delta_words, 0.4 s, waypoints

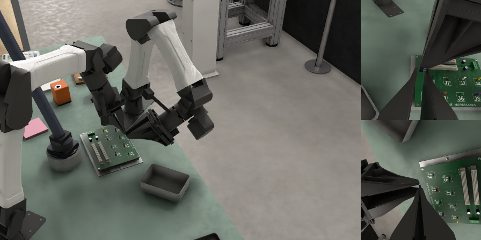R -160 785 921, 32 95 5, -89 31 -33, 1. L -142 799 923, -81 50 -30, -32 5 95, 12. Camera 916, 0 63 78, 100 0 0

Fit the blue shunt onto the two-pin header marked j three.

R left 2 up 10 tipaway 0 close 1 L right 11 up 7 away 3 tipaway 0
